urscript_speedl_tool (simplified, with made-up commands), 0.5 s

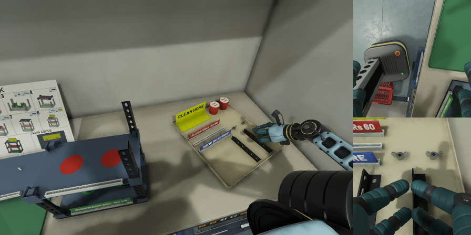R 367 562 483, -38 70 60, 84 0 54, 1, tips 19 -11 129, 19 6 127, -19 6 128, -19 -8 128. L -491 381 -58, 8 100 3, -38 0 93, 112, tips 19 67 131, 19 -66 131, -19 -66 131, -19 66 131. Base. Head -32 44. Camera 1487, 0 70 72, 100 0 0

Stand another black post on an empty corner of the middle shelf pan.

right: speedl(in_tool([-0.021, -0.001, 0.021, 0.00, 0.00, 0.00]), a=5)
right: rq_move(223)
right: set_thumb([0.000, 0.000, 0.000])
right: set_index([0.000, 0.008, 0.002])
right: set_middle([0.000, 0.007, 0.002])
right: set_ring([0.000, -0.006, 0.003])
left: speedl(in_tool([0.000, 0.000, 0.000, 0.00, 0.00, 0.00]), a=5)
left: rq_move(0)
left: set_thumb([0.000, 0.000, 0.000])
left: set_index([0.000, 0.000, 0.000])
left: set_middle([0.000, 0.000, 0.000])
left: set_ring([0.000, 0.000, 0.000])
set_base([0.000, 0.000, 0.000])
set_head([0.00, 0.00])
